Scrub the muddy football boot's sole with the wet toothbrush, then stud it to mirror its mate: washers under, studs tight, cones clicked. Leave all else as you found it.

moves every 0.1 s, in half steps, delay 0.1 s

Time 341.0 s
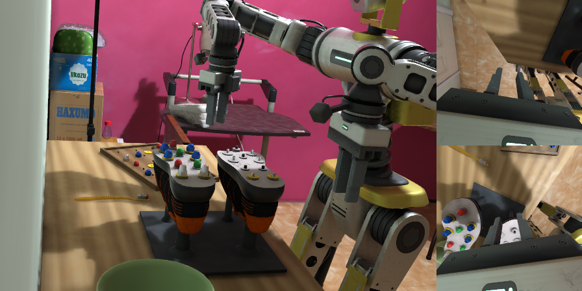C517 R505587574500600500562500578032e500520642 L561582457500600500474500597030e630543444

R446554594500546500500
R447554592500546500500
R445554592502546501500
R445556592502546501500
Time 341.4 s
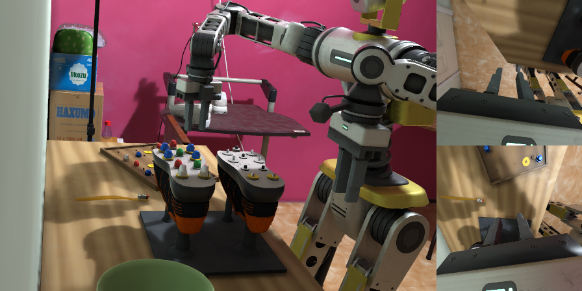C517 R493599595501600500586500552032e509528662 L561582457500600500474500597030e630543444

R445556592502546501500
R446554594500546500500e535514535
R446554594500544500500e527514527
R445552592502544501500e522516520
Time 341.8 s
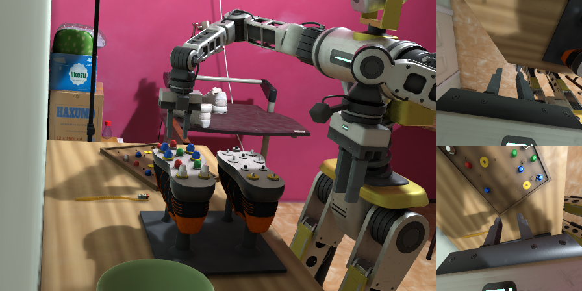C517 R481611615501600500598499519032e517534672 L561582457500600500474500597030e630543444

R445554592502546501500e514514513
R449554587499544502500e507512505
R455552579499540502500
R462550562502534501500
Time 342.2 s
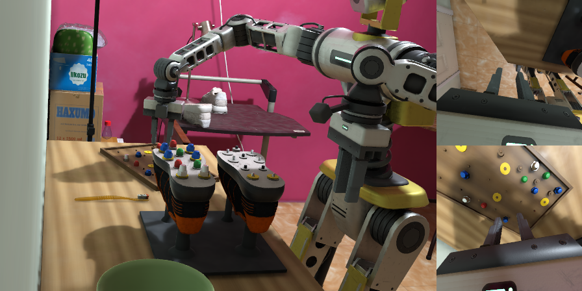C517 R470623635501600500599499485032e520537675 L561582457500600500474500597030e630543444

R478552536502524501500
R489548515499514502500
R498536506
R500522500
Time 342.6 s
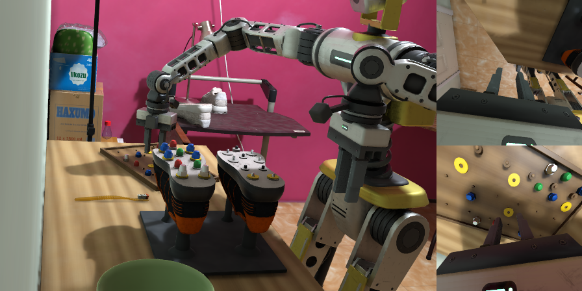C517 R465634642500600500595499469032e518540673 L561582457500600500474500597030e630543444

hold
hold
hold
hold
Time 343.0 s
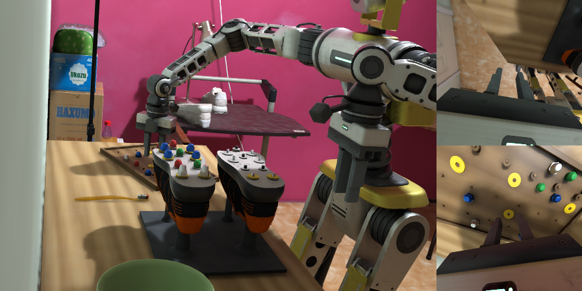C517 R465636642500600500595500470032e517541672 L561582457500600500474500597030e630543444

hold
R498518499502500501500
R498534499
R498536499
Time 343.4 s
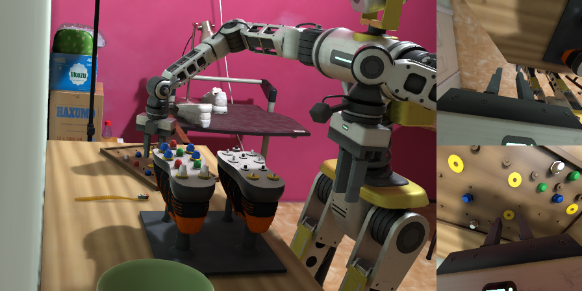C517 R465639642500600500595500470032e516541671 L561582457500600500474500597030e630543444

R500528500
R500516500
hold
hold
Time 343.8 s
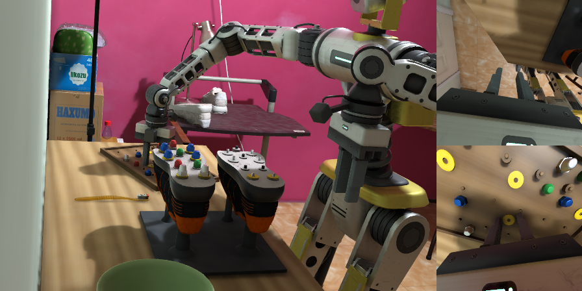C517 R465643642500600500595500470032e514543669 L561582457500600500474500597030e630543444

R498500499500500500497
hold
R498500499500500500497
R500500500
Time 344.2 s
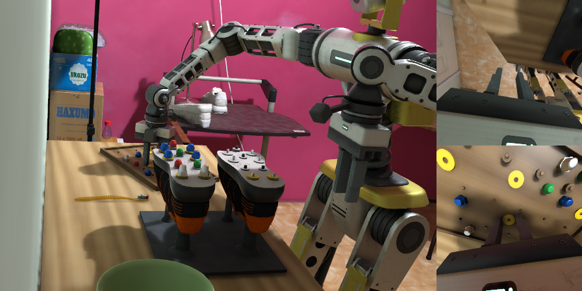C517 R465643642500600500595500470026e514543669 L561582457500600500474500597030e630543444

R500500500500500500497
hold
R500500500500500500497
hold
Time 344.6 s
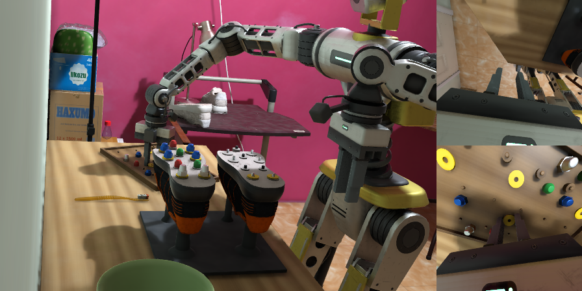C517 R465643642500600500595500470023e514543669 L561582457500600500474500597030e630543444

R500486500
R500458500500498500496
R509434484500486500508
R524420456501464498500
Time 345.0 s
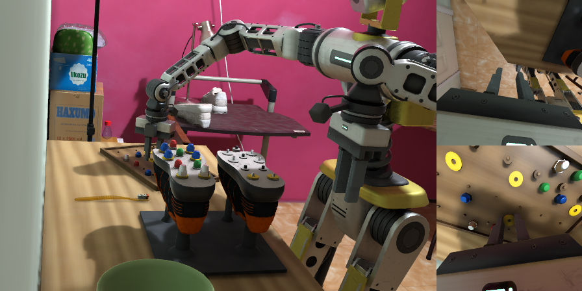C517 R465637641500600500596500472023e516542671 L561582457500600500474500597030e630543444

R535422430501450498500
R544434414501446498500e499480502
R549444408501444498500e490482489
R549446406498444499500e482482481
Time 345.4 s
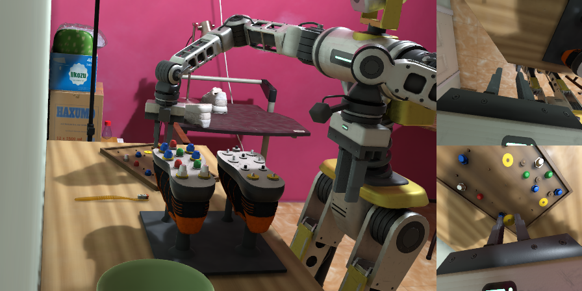C517 R473621626500600501600500509023e519537674 L561582457500600500474500597030e630543444

R549448406498444499500e476478474
R550446404501444498500e470478469
R548446403501444498500e465480461
R548446405499446497500e461476450
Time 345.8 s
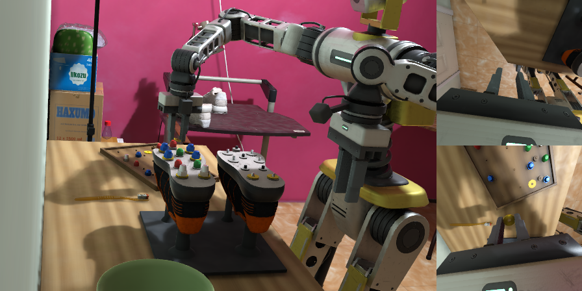C517 R484609605500600501587500550023e514533668 L561582457500600500474500597030e630543444

R549446406498446499500e461468439
R550446404500444500500e460468432
R549446406500444500500e463470425
R548446405499444497500
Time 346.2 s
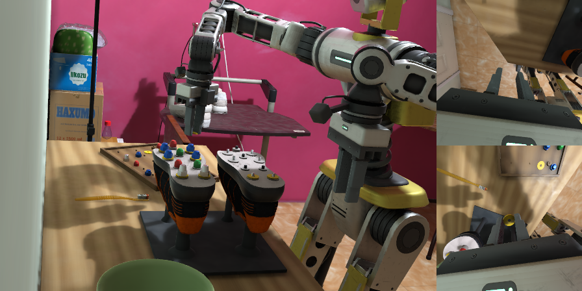C517 R495597584499600501558500581023e505527655 L561582457500600500474500597030e630543444

R548448405499444497500
R549450401498446499500
R552460400500446500500
R553474397500444500500e488476392
